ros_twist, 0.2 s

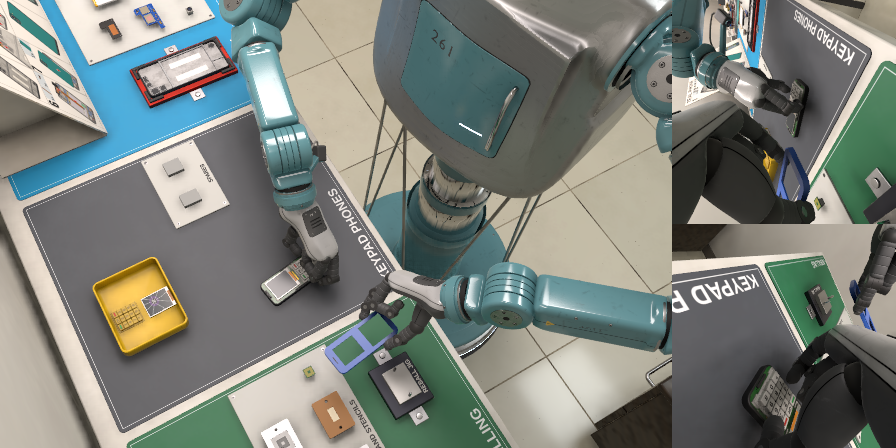R 415 -17 10, 28 -3 -96, 10 99 0, 24, tips 17 20 106, 17 73 107, 6 44 74. L 426 150 88, 64 -7 -76, 10 99 0, 27, tips 14 -18 124, 15 -74 125, 6 -46 62. Base. Camera 773 331 1145, -35 -29 -89, -71 70 5

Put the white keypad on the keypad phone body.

right_twist: {linear: {x: 0.000, y: 0.000, z: 0.000}, angular: {x: 0.00, y: 0.00, z: 0.00}}
right_gripper: {position: 0.024}
right_thumb: {thumb_x: 0.000, thumb_y: 0.000, thumb_z: 0.000}
right_index: {index_x: 0.000, index_y: 0.000, index_z: 0.000}
right_middle: {middle_x: 0.000, middle_y: 0.000, middle_z: 0.000}
left_twist: {linear: {x: 0.000, y: 0.000, z: 0.000}, angular: {x: 0.00, y: 0.00, z: 0.00}}
left_gripper: {position: 0.011}
left_thumb: {thumb_x: 0.005, thumb_y: -0.001, thumb_z: 0.004}
left_index: {index_x: 0.000, index_y: 0.000, index_z: 0.000}
left_middle: {middle_x: 0.000, middle_y: 0.000, middle_z: 0.000}
cmd_vel: {linear: {x: 0.000, y: 0.000}, angular: {z: 0.00}}
